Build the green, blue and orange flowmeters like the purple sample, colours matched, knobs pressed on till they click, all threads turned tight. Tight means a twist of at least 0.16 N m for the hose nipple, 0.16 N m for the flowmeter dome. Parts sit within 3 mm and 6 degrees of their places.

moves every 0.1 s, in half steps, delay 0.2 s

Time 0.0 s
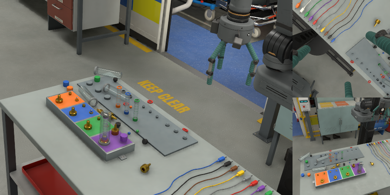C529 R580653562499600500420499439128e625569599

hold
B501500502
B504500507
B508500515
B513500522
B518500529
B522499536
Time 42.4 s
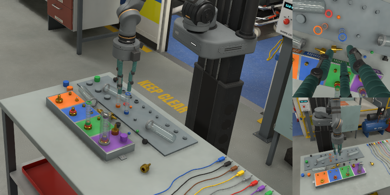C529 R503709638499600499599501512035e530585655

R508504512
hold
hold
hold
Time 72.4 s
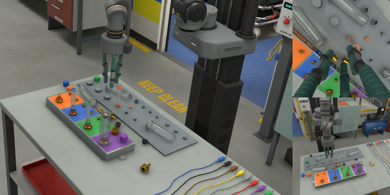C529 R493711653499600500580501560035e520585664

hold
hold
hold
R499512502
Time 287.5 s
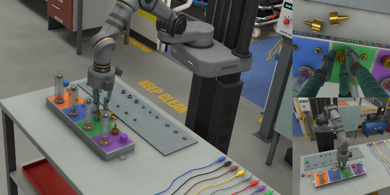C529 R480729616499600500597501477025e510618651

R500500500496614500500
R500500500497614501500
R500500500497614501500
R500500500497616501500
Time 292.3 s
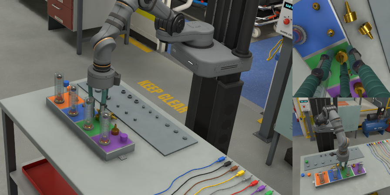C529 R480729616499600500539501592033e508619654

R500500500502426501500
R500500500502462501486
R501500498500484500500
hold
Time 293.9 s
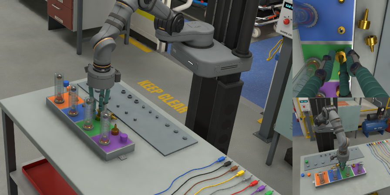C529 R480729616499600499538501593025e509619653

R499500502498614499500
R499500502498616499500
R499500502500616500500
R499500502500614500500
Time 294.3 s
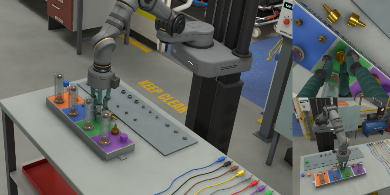C529 R480730616499600499595502531025e509619652

R499500502498614499500
R499500502498616499500
R499500502498614499500
R500500500498616499500
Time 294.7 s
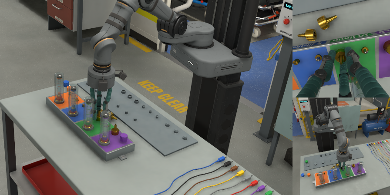C529 R480730616499600500584501446025e510618651

R500500500497614501500
R500500500497614501500
R500498500497614501500
R500498500497614501500
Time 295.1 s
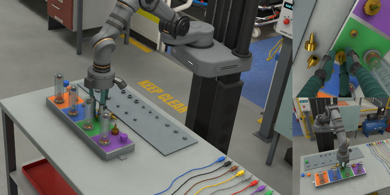C529 R480730616499600500512500401025e511618649

R500498500497616501500
R500498500497614501500
R500498500497614501500
R500498500497614501500
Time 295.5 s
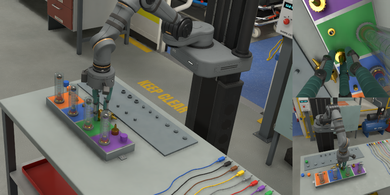C529 R480730616499600500431499427025e512618648

R500498500497616501500
R500498500497616501500
R498498499499618502500
R500500500502612501500
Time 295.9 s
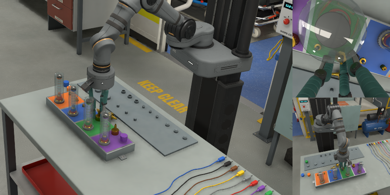C529 R480730616499600499400499504026e513618647

R500498500500572500500
R501500498498532499500
hold
hold
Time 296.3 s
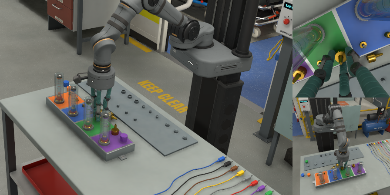C529 R480730616499600500421499561025e514619646

R500498500499502502510
hold
hold
R500502500
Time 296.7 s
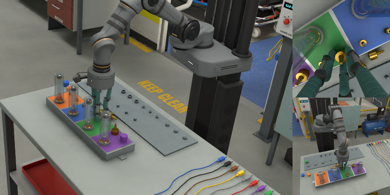C529 R479730616499600499423499563030e515618646

R500498500
R500478500501500498500
R502460501501496496516
R506456507501482498500
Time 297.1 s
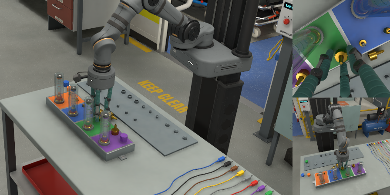C529 R480729616499600500423499564035e515617647

R515462512501466498500
R528482523502450501500
R539502534502438501500
R543510538506432502500
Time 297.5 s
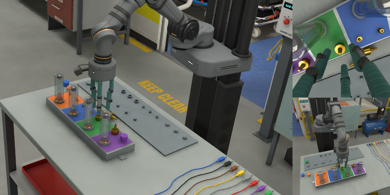C529 R482720618500600500412500548052e518611650

R539512538509434505500
R537520533512434507500
R531530527512438507500
R520536516511446504500
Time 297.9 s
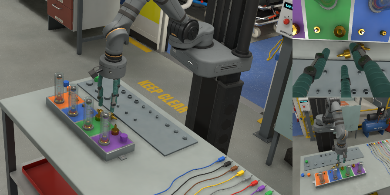C529 R490723626495600504400495499051e524607651

R509536510508458501500
R502524505504476500500
hold
R500500500
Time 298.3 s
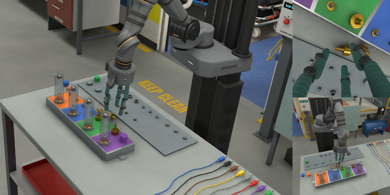C529 R494730629490599508408494462051e525609648

hold
hold
hold
hold
R500502500
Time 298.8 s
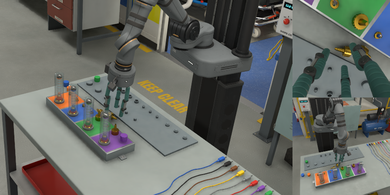C529 R494730629490599508408494461051e525609648

hold
hold
hold
R497514501
R496528500
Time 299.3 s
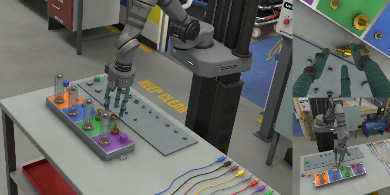C529 R494731629490599508408494461051e524609648

R496532500
R497528501
R497518501
R499508502
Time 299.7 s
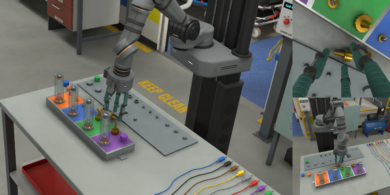C529 R493737630490599508408494461052e521613645

hold
hold
R500500500
R500500500500500500474
hold
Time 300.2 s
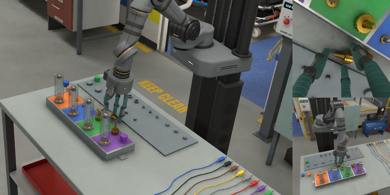C529 R493738630490599508408494461051e521614645

hold
hold
hold
hold
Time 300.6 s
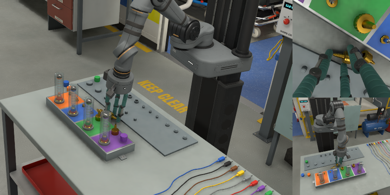C529 R493738630490599508408494461033e521614645

hold
hold
R500500500500500500490
hold
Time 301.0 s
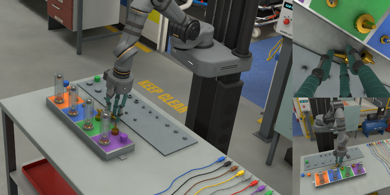C529 R493738630490599508408494461032e521614645

hold
hold
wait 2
R500482500500502500500
R497462503499508502500
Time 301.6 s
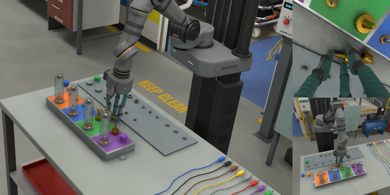C529 R493738630490599508408494461032e521614645

R484450513497518501500
R469450525497528501500
R447462540497538503500
R431476553494542504500
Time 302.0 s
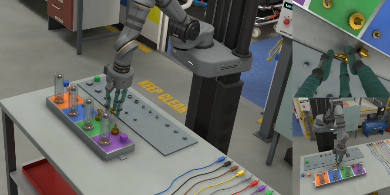C529 R491730632490599508405492470032e522608651

R432486551480538503500
R439488541464534504500
R457488529466522504500
R475492514475510503500e474488558
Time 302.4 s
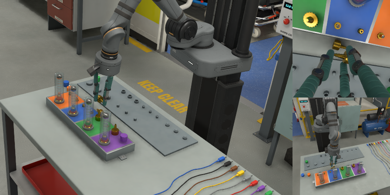C529 R477725642489599499401489501032e515605665

R485496505480506501500e475492548
R486496508478506500500e478494547
R486496508478506500500
R486496510478506500500
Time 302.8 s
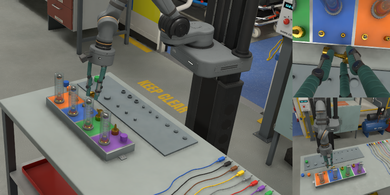C529 R471723645487597482401489512032e510603676

R486494510475506499500
R483494511471506498500
R479492511468508499500
R477492510467508498500
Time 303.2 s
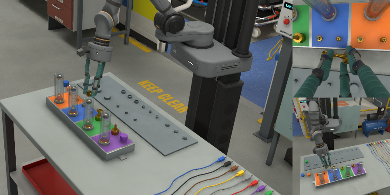C529 R468722647486593466402492519032e504603687

R469490514456510496500
R460486521445512494500
R453482527439514492500
R455482530436512489500
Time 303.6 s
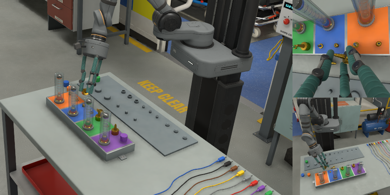C529 R462721650485580441404502527032e492609702

R458482527435508486500
R460486528435506484500
R465496525438504483500
R473508522442504483500
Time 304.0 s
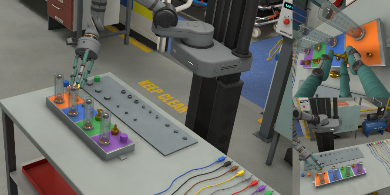C529 R452717657485546412407525528032e476629723

R484522515460502483500
R493530508479502483500
R499522502492502488500
hold
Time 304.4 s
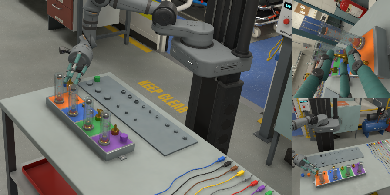C529 R446720661488514402413545517032e470654732

hold
hold
R501510503
R500522504503500499500
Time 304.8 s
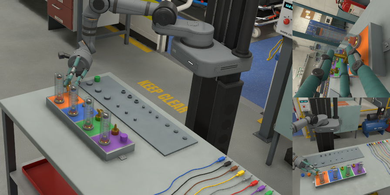C529 R446722661487512402414549517032e470655732

R499524504
R500522500501500498500
R503514499
hold
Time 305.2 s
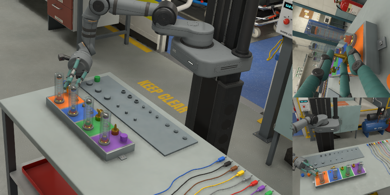C529 R446726662488513402415549517032e469660733

R498500499
hold
R498500499500500500516
hold
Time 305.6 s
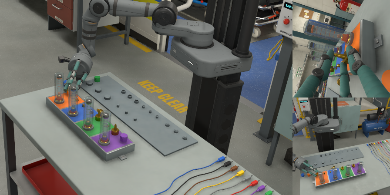C529 R446727662488513402415550517032e469660733

hold
hold
hold
hold
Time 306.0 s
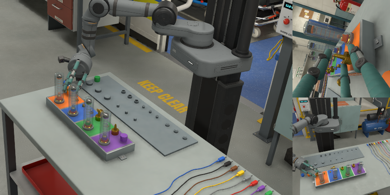C529 R446727662488513402415550517048e469660733

R500500500504500500500
R501500498518500498500
R500498494532500495500
R499498491545500494500
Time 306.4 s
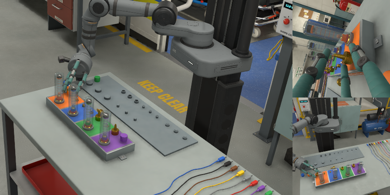C529 R446727662488516402415549519048e469656732

R500500489556500493500
R502502490561500491500
R503502493559500490500
R500504494561500491500
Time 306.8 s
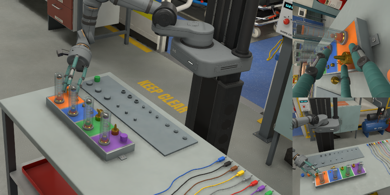C529 R446727660489550414417543536048e475631720

R500506496559498492500
R498504495547500494500
R497502497536500496500
R498504499532500495500
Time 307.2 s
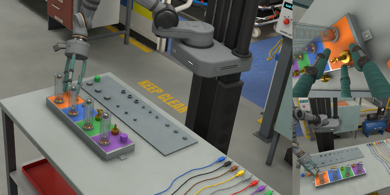C529 R446727659493582443419528552048e484617704

R500504500532500495500
R500504500531500497500
R500504500531500497500
R501504503529500496500
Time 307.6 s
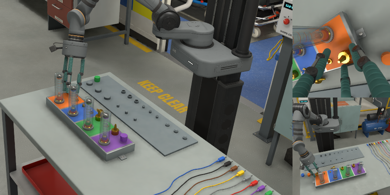C529 R446728659495593465420517558048e488615694

R501504503530500494500
R500504504534500496500
R500504504534502496500
R501502503522502498500
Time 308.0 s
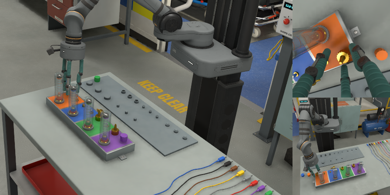C529 R446728659497599486420506560048e490617683

hold
hold
hold
hold
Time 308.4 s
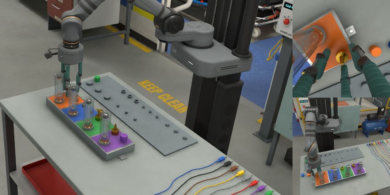C529 R446729659498600499421499561048e490619678

hold
R502502501
hold
hold
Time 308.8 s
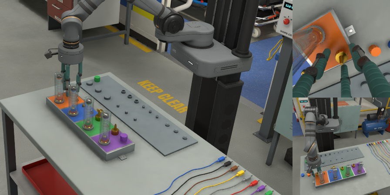C529 R446729659498600499421499561048e490619678

hold
R501500498501500498485
R498500499501492498500
R498500499500452500500
R500500500500410500500
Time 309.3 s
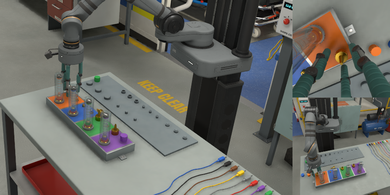C529 R446729659499600500421500561045e489620678

R500500500500390500500
R500500500500388500500
R500500500500388500500
R500500500500390500500
